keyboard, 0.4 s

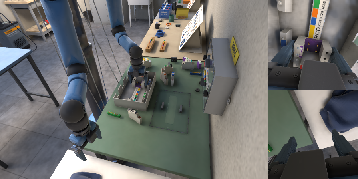R -231 605 339, 0 100 0, -45 0 -89, 94. L -30 692 841, 0 100 0, -96 0 29, 94. Base. Camera 738, -6 67 74, 100 8 0

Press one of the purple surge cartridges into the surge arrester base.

L> d1 r23
